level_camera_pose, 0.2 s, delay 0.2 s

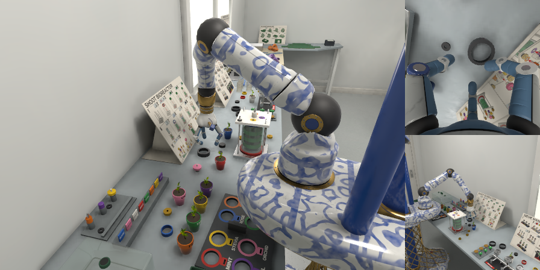R 5 552 944, -2 100 0, -96 -2 27, 57, tips 0 -45 146, 28 16 134, -28 16 134. Base. Camera 602, -1 48 88, 100 2 0
R501638486498600500404498527057t500500500i500500500m500500500 B500500500

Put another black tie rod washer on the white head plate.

R504638485499600500407499537031t500519487i490494499m510494499
